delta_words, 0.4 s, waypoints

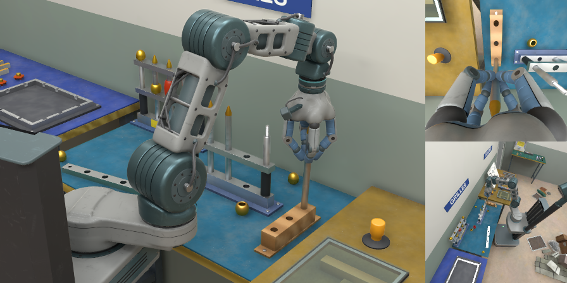R 211 716 1341, 0 100 0, -7 0 100, 10, tips 0 -14 157, 13 0 157, 0 15 157, -16 0 157. Base. Camera 1709, 0 45 89, 100 1 0

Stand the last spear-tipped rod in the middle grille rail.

R left 23 up 77 away 8 tipaway 0 close 10t500517490i472500481m500472482r527500483 B500500500
